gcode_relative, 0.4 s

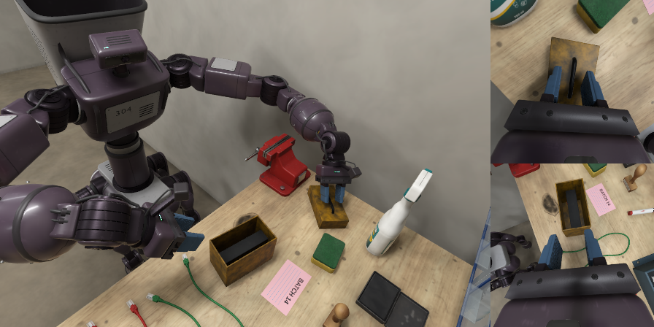R 773 -187 206, 25 72 -65, 96 -25 9, 40. L 897 260 68, 42 -40 -81, -68 -73 0, 36. Camera 1049 -363 683, -48 58 -66, 73 68 7

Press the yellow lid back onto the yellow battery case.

T1 G91 G1 X0.0 Y-0.2 Z0.0
T2 G91 G1 X0.1 Y-1.1 Z-2.9 A0.0 B0.0 C0.0 S0.0
